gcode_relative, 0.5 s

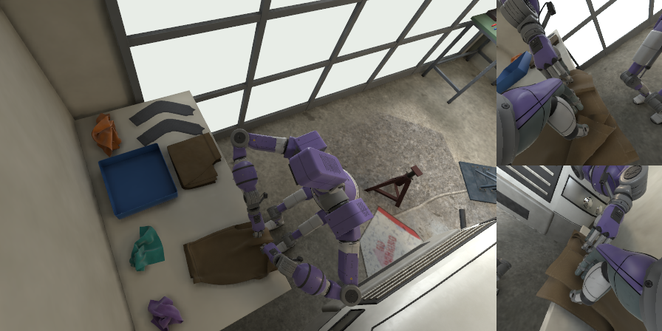R 378 5 26, 0 5 -100, 9 99 6, 32, tips 15 23 124, 21 70 126, 4 70 125, -13 71 122. L 378 152 28, -1 7 -100, -4 100 7, 32, tips 15 -23 124, 21 -70 125, 4 -70 125, -13 -71 122. Base. Camera 790 240 1469, -33 -36 -87, -88 45 15

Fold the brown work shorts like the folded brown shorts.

T1 G91 G1 X-0.5 Y0.1 Z-5.5 A0.0 B0.0 C0.0 S31.9
T2 G91 G1 X1.5 Y0.4 Z-4.5
